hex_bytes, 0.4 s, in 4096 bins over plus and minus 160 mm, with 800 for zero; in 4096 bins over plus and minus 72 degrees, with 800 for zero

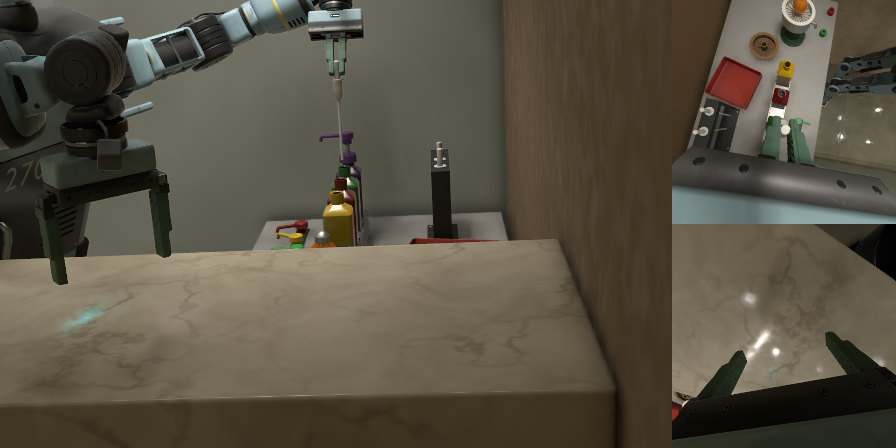R -267 346 1070, 0 100 1, -82 0 -57, 110. L -20 312 2123, -5 87 -50, -100 -1 9, 10. Base. Camera 705, -2 29 96, 100 7 0

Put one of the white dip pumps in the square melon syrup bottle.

8008008008008008000007EB7DD85C800800800ED2800800800
